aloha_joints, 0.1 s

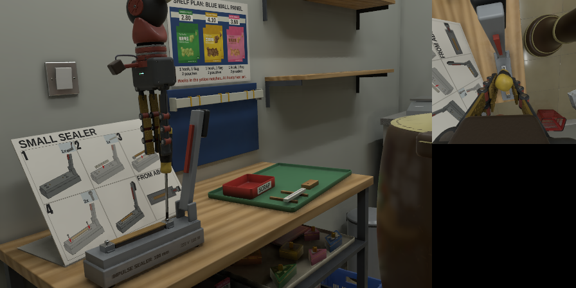R joints -40 23 31 82 0 45 115, 500 393 241, -1 -1 -100, -96 -26 1, 31. Torso joints 354. Camera -318 636 380, 90 -41 -17, -42 -90 -5
[-0.696, 0.394, 0.547, 1.428, 0.000, 0.782, 2.001, 0.23, 0.354]

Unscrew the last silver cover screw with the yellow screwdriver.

[-0.697, 0.399, 0.549, 1.425, -0.001, 0.779, 1.925, 0.16, 0.354]
